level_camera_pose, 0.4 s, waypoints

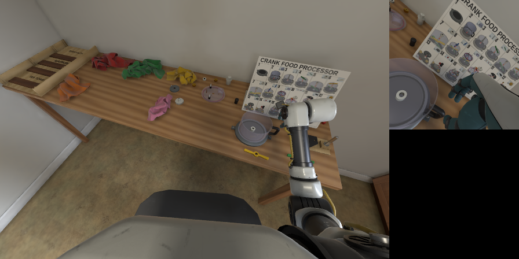R 404 545 415, 0 100 0, 31 0 95, 32, tips 15 23 124, 24 70 126, 6 70 125, -10 39 66, -21 39 59. Base. Head 4 56. Camera 687, 0 83 56, 100 0 0
R601636354500600500531500595032t500500500i500500500m500500500r500500500l500500500 B500500500 E500500

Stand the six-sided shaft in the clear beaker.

R608637352500600500536500593020t500505499i499496499m500496500r500501500l501500500
